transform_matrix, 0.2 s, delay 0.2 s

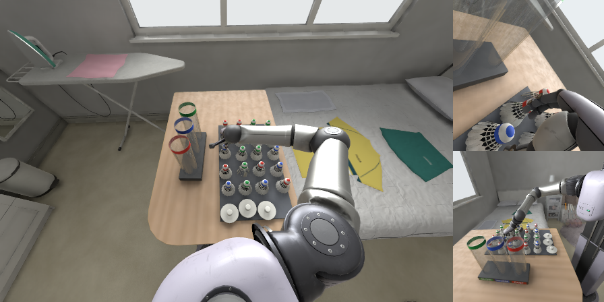R 529 -174 123, 0 0 -100, 99 -15 0, 50, tips 13 8 105, 20 70 105, 5 71 105, -9 34 55. Base. Head -21 57. Camera 116 -27 730, 50 -19 -84, -36 -93 0
matrix: 0.148 0.989 -0.005 0.529 0.989 -0.148 0.002 -0.174 0.001 -0.005 -1.000 0.123; gripper: 0.050; thumb: 0.013 0.008 0.105; index: 0.020 0.070 0.105; middle: 0.005 0.071 0.105; ring: -0.009 0.034 0.055
base: 0.000 0.000 0.000
head: -0.363 1.003

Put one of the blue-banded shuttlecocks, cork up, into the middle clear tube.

matrix: 0.149 0.989 -0.004 0.529 0.989 -0.149 0.004 -0.174 0.003 -0.005 -1.000 0.114; gripper: 0.049; thumb: 0.013 0.010 0.105; index: 0.020 0.068 0.105; middle: 0.005 0.069 0.105; ring: -0.009 0.034 0.056
